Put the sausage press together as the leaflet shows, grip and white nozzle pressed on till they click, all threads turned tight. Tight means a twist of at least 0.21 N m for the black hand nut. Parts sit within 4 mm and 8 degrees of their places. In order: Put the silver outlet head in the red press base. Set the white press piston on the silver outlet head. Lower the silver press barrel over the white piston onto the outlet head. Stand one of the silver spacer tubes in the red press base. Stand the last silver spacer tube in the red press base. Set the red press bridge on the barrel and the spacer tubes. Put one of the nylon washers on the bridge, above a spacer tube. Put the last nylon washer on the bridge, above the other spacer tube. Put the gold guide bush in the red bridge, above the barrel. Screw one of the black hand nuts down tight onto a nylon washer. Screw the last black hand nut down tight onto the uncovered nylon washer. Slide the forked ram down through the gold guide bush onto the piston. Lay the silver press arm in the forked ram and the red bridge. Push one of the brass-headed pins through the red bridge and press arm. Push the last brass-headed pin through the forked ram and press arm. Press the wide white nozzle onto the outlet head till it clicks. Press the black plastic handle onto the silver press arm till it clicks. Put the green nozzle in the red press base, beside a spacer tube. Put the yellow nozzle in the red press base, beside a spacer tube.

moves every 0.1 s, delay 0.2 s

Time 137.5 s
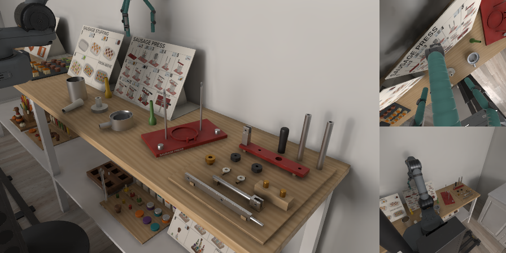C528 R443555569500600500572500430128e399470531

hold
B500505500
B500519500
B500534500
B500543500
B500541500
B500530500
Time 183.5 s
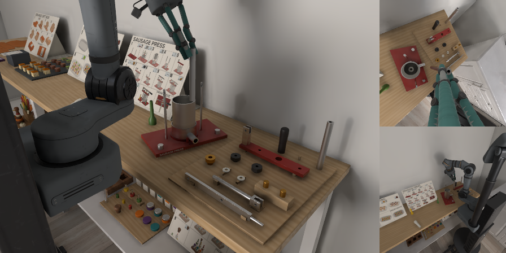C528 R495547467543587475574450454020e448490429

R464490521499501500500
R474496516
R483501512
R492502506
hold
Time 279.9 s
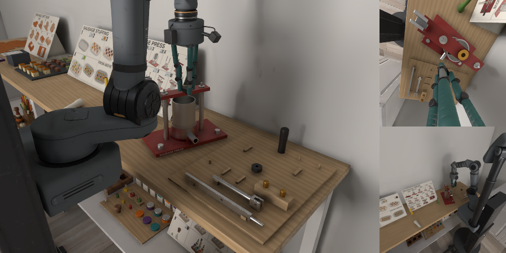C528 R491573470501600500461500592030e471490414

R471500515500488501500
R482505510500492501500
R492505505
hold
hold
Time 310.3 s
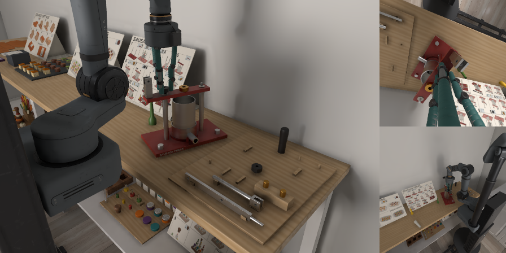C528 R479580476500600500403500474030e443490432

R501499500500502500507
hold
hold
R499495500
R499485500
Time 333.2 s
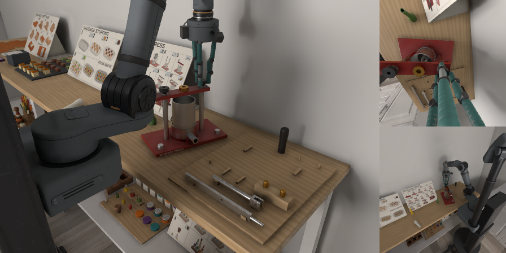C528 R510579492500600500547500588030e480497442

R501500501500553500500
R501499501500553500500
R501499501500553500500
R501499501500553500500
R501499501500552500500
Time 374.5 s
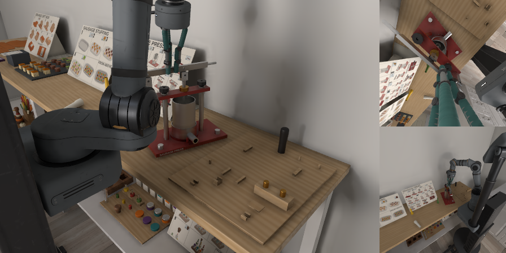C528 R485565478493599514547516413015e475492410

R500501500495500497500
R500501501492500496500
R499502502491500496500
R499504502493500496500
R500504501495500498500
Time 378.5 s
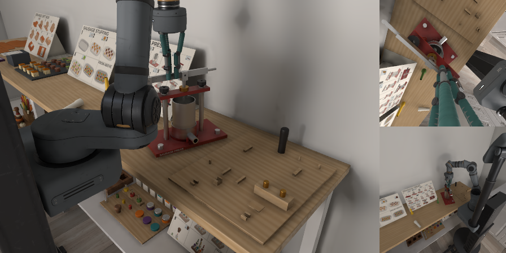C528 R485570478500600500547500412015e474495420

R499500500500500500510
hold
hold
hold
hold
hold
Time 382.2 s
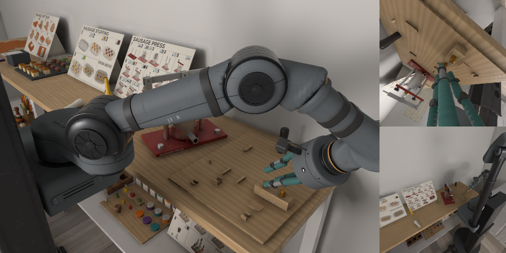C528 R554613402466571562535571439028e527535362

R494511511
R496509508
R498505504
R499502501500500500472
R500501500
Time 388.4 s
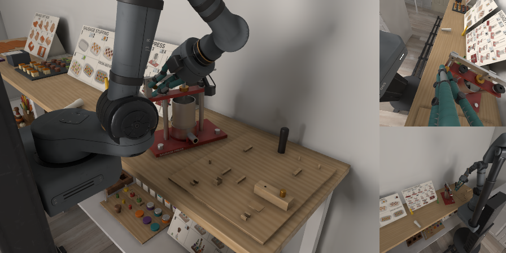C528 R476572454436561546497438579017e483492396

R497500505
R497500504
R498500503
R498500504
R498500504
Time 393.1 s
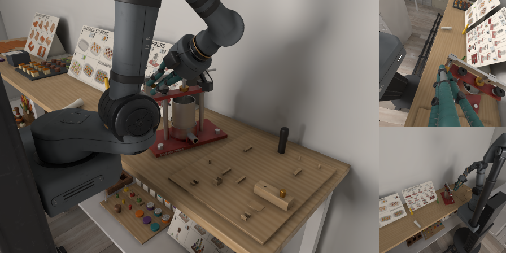C528 R475572457436563544496440580017e481491398

hold
hold
R499499502
R501499497
R503500493
R505500489
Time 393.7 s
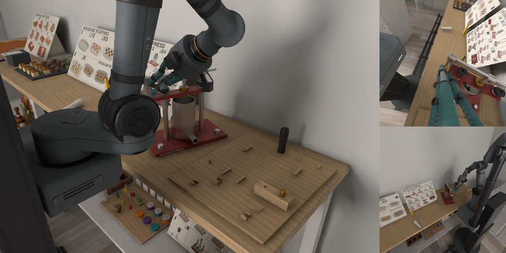C528 R475572457436563545496440580017e481492397

hold
R501500498
hold
hold
hold
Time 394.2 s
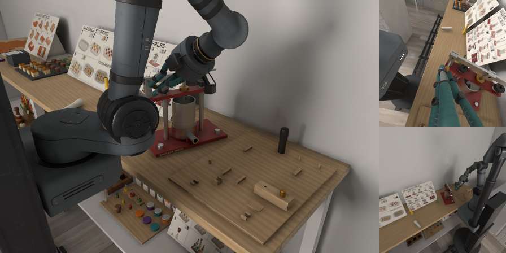C528 R476572454436563545497440580017e482492396

hold
hold
hold
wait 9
R499500503e501501497
R498500506501501500500e501501498
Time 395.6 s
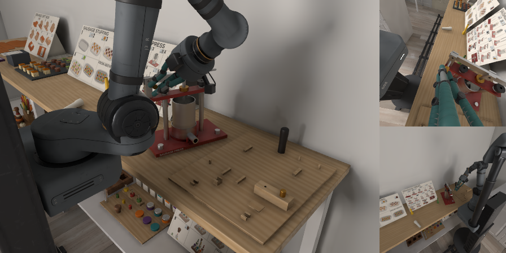C528 R476572454436563545497440580017e482492396

R498500505
R498500504
R498500504
R498500504
R498500504
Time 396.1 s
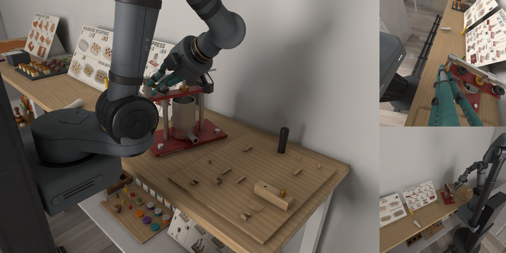C528 R475572456437562546497439579017e482492396

R498500503
R498500504
R498500504
R499500503
hold
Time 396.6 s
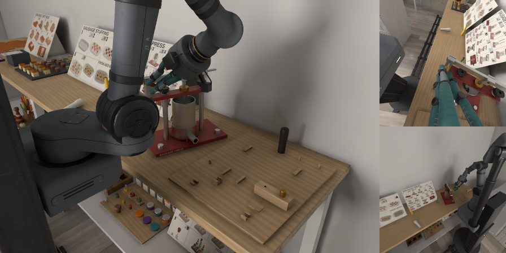C528 R474572458436562546497439579017e481492397

hold
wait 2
R499500503
R497500506
R496500507
R497500507
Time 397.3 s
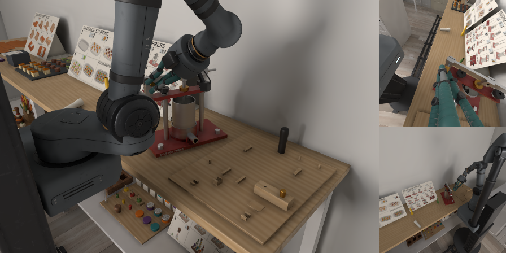C528 R473572460436562546497439579017e481492398

R497500506
R497500506
R498500504
hold
hold
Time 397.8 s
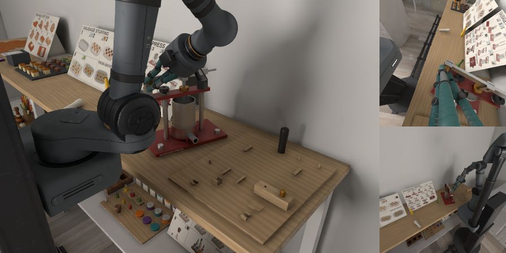C528 R471572462436562546497439579017e481491399

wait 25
R499500502500500501510
R499500502500500501509
hold
hold
R500499500
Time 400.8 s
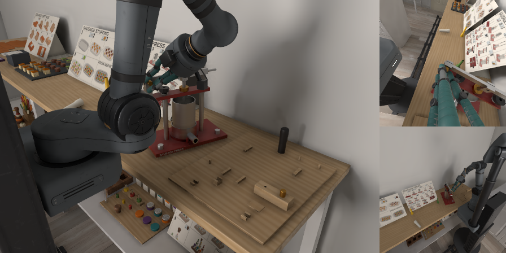C528 R471572463436562546497439579026e481492399

R505495496
R512489492
R518489486503498497500
R522494483508494493500
R528502478515488487500
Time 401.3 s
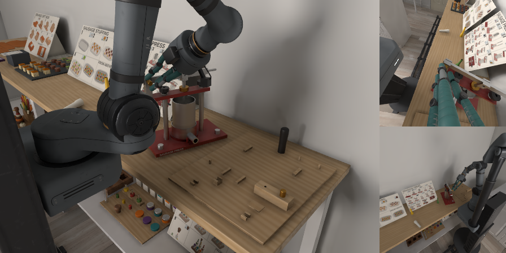C528 R476568459437562546496438578026e481492397

R535510472521482481500
R538516469524479476500
R538518469525478474500
R537519469525477473500
R537520470524476473500
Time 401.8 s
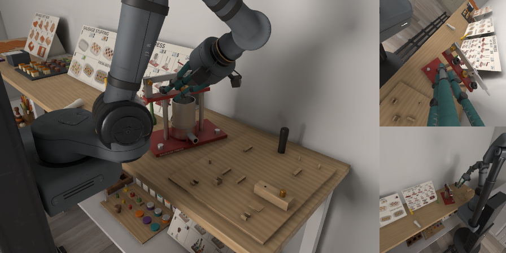C528 R497575443445565552444425535026e489494389

R536520471522476472500
R536520471521477471500
R536519470521477471500
R536519470520476470500
R537520470519476470500e516518477
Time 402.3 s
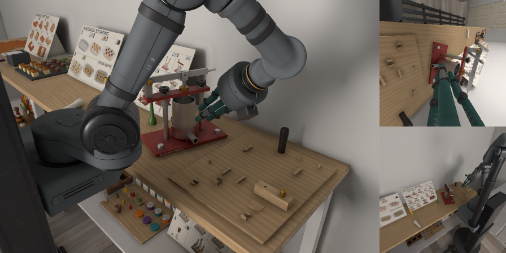C528 R515584428454567558412457480026e501501379

R537520470518476469500
R536520471517476469500
R537520471516476468500
R536520472515476468500
R536519471514475468500
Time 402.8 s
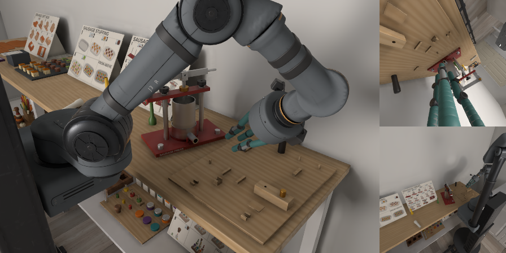C528 R535596412465570563426521436026e511512367

R536520471513475467500
R537521471512476467500
R534520475510478469500
R529519480508480472500
R522516487506484478500
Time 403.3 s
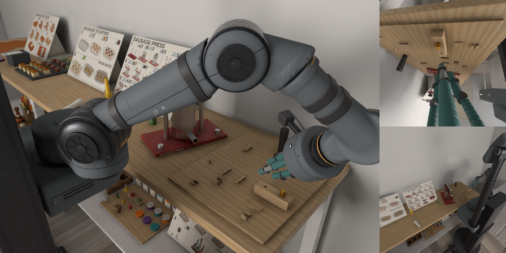C528 R555607396477570567488566426026e520527356

R516514493504489484500
R509509498502494490500
R503503500
R500500501500500499500
hold
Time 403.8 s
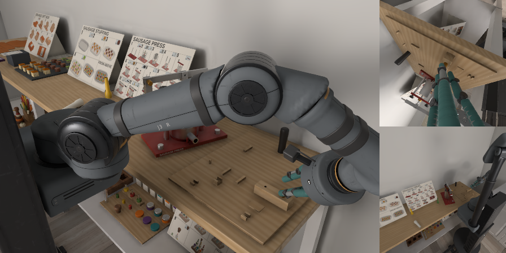C528 R562613392482571569519571432026e523535353

hold
R500503504
R498508509
R497511511
R497511510
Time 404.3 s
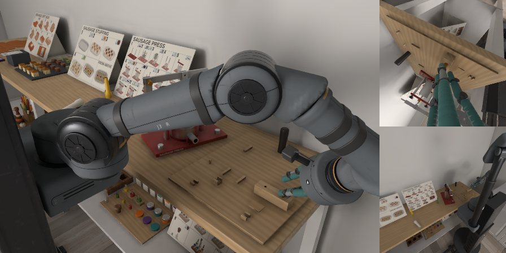C528 R562614394483571569519571432026e524535354

R498507506e499505501
R500502503500500500474e498504500
R500500500e500501500
R500501501
hold
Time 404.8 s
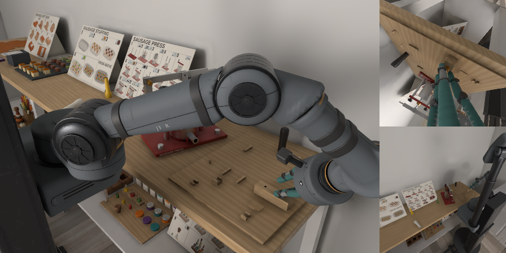C528 R561617397482571569519571432022e524536355

hold
hold
hold
hold
hold
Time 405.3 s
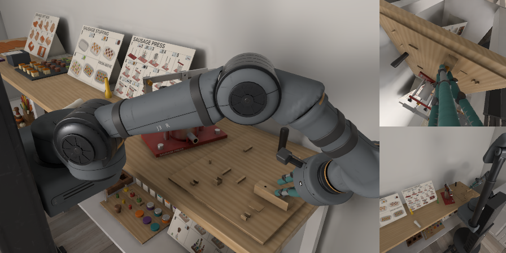C528 R561618397482571568519571432017e524536355

R500493501
R500483501
R499477502500501501500
R497476504500504504500
R490477512498510511500
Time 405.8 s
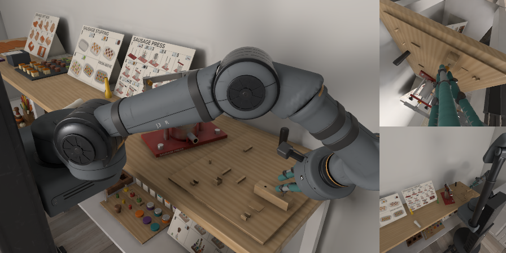C528 R561612398483571568518570431017e522532356

R483478521495517519500
R478479528493522524500
R476481530493524527500
R475482531493526529500
R475483531492526529500
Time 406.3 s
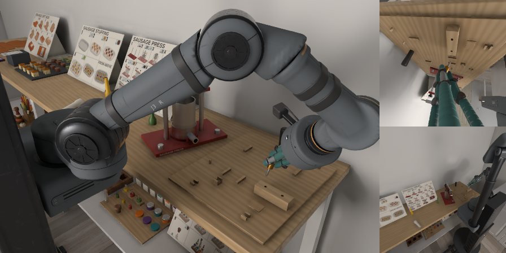C528 R551600409480571568470561427017e515518363

R475484531491525528500
R475484531491525528500
R475484531491526528500
R475485531490526528500e483485516
R475485531490526528500
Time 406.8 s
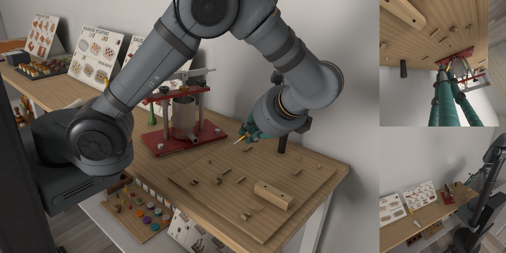C528 R537591426476571566415518450017e506506374

R475484530490526528500
R476485531490526527500
R476485532489526527500
R475485531488526527500
R474484531488527528500
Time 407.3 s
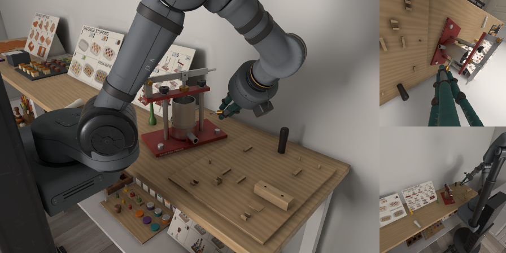C528 R524583443472571565406465498017e496498383

R475485532489526527500
R475485532489525526500
R477487530489523524500
R480489526491519520500
R484491522493514515500
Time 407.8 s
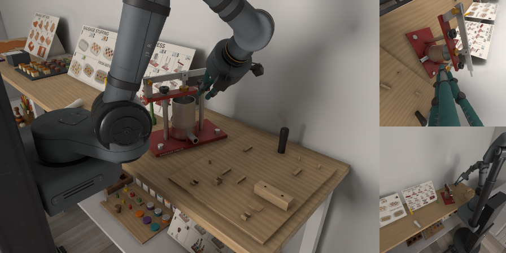C528 R508574462468571563449431551017e487493392

R487493519495510511500
R492497512497506506500
R497499505
R500499500501501501500
R500500499
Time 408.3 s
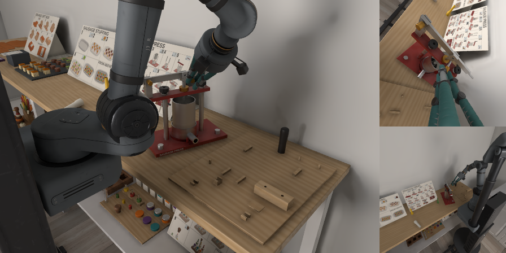C528 R503572469467571562466429562017e483492396

R500501499500500500500
R500500500
hold
hold
hold
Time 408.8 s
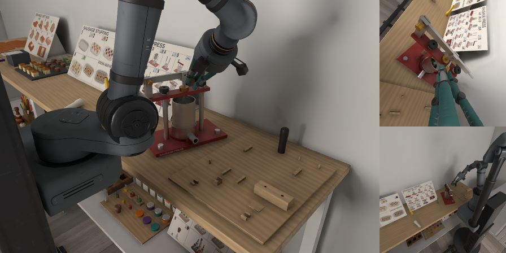C528 R504572468467570563466429562017e483492396

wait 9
R499500503
R498500506
R498500506
R498499504
R498499503
R498500503
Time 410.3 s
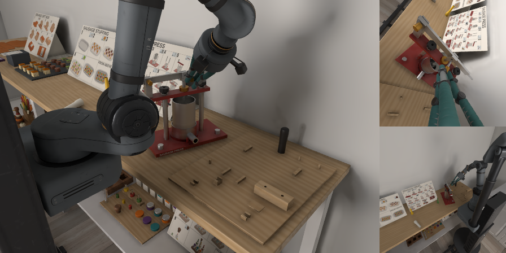C528 R503572471467571563466429562017e483492397

R498500504
R498500504
R498500504
R498500504
hold
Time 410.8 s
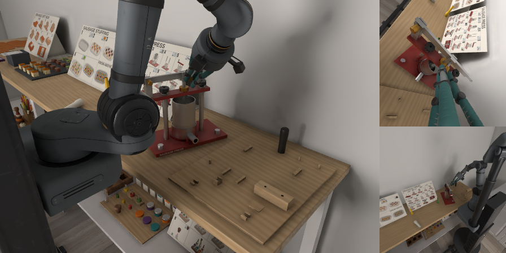C528 R502572472467570563466429562017e483492398

hold
hold
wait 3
R498500503
R496500507
R495500509
